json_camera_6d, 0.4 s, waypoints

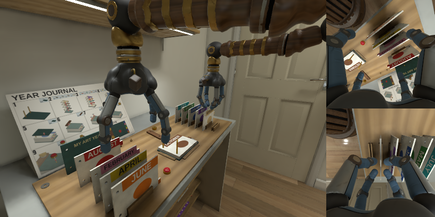R 258 -20 827, 1 95 30, -12 -30 95, 33, tips 0 -27 179, 26 0 178, 0 26 178, -25 0 178. L -81 58 421, 1 95 30, -48 26 -84, 177, tips 0 99 179, 98 0 179, 0 -98 179, -99 0 179. Base. Camera 1168, -1 -95 -30
{"right": {"position": [0.258, -0.020, 0.827], "rotation": [-0.992, 0.043, -0.114, -0.122, -0.296, 0.947], "gripper": 0.033, "thumb": [0.000, -0.027, 0.179], "index": [0.026, 0.000, 0.178], "middle": [0.000, 0.026, 0.178], "ring": [-0.025, 0.000, 0.178]}, "left": {"position": [-0.081, 0.058, 0.421], "rotation": [0.877, 0.136, -0.460, -0.480, 0.264, -0.837], "gripper": 0.177, "thumb": [0.000, 0.099, 0.179], "index": [0.098, 0.000, 0.179], "middle": [0.000, -0.098, 0.179], "ring": [-0.099, 0.000, 0.179]}, "base": [0.000, 0.000, 0.000]}

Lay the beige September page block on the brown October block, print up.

{"right": {"position": [0.257, 0.002, 0.833], "rotation": [-0.992, 0.044, -0.114, -0.122, -0.297, 0.947], "gripper": 0.019, "thumb": [0.000, -0.020, 0.179], "index": [0.020, 0.000, 0.179], "middle": [0.000, 0.018, 0.179], "ring": [-0.019, 0.000, 0.179]}, "left": {"position": [-0.081, 0.058, 0.421], "rotation": [0.877, 0.136, -0.461, -0.480, 0.265, -0.836], "gripper": 0.178, "thumb": [0.000, 0.099, 0.179], "index": [0.098, 0.000, 0.179], "middle": [0.000, -0.099, 0.179], "ring": [-0.099, 0.000, 0.179]}, "base": [0.000, 0.000, 0.000]}
